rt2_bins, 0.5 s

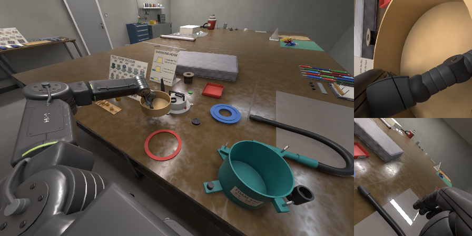R 545 -345 354, 25 5 -97, 94 20 26, 81, tips 13 -10 103, 18 89 104, 3 90 105, -11 90 102, -24 88 86. L 542 518 137, -8 57 -82, -98 12 18, 81, tips 100 -5 45, 18 -87 105, 4 -125 89, -11 -115 86, -13 -29 52. Base. Head 31 43. Camera 124 43 567, 63 37 -68, 51 -86 0

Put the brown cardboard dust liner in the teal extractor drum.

0 128 128 128 128 128 128 0 128 128 128 128 128 128 128 128 128 128 128 128 128 128 128 120 33 164 125 129 71 0 128 128 128 128 128 128 128 128 128 128 128 128 128 128 128 128 128 128 128 128
